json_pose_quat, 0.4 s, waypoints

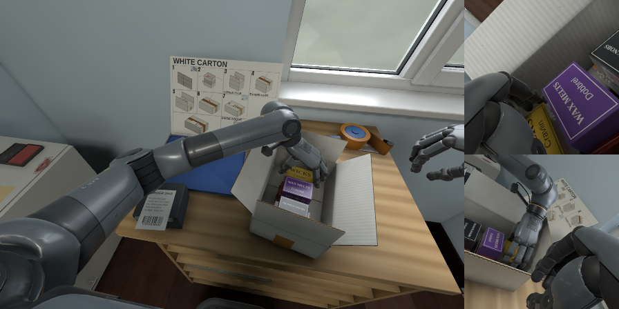R 433 -343 242, 11 15 -98, 54 82 18, 14, tips 17 32 123, 25 61 125, 6 62 124, -14 62 121. L 516 -140 62, 3 -4 -100, 24 97 -3, 96, tips 17 11 122, 29 -102 125, 6 -104 125, -18 -104 121. Base. Camera 128 12 560, 66 11 -74, 16 -99 0
{"right": {"position": [0.433, -0.343, 0.242], "rotation": [0.031, 0.283, 0.955, 0.087], "gripper": 0.014, "thumb": [0.017, 0.032, 0.123], "index": [0.025, 0.061, 0.125], "middle": [0.006, 0.062, 0.124], "ring": [-0.014, 0.062, 0.121]}, "left": {"position": [0.516, -0.140, 0.062], "rotation": [0.019, 0.119, 0.993, -0.019], "gripper": 0.096, "thumb": [0.017, 0.011, 0.122], "index": [0.029, -0.102, 0.125], "middle": [0.006, -0.104, 0.125], "ring": [-0.018, -0.104, 0.121]}, "base": [0.000, 0.000, 0.000]}

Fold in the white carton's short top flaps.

{"right": {"position": [0.434, -0.343, 0.242], "thumb": [0.017, 0.031, 0.124], "middle": [0.006, 0.062, 0.125]}, "left": {"position": [0.516, -0.140, 0.102], "thumb": [0.017, 0.011, 0.123], "index": [0.029, -0.104, 0.125], "middle": [0.006, -0.105, 0.125], "ring": [-0.018, -0.105, 0.121]}, "base": [0.000, 0.000, 0.001]}
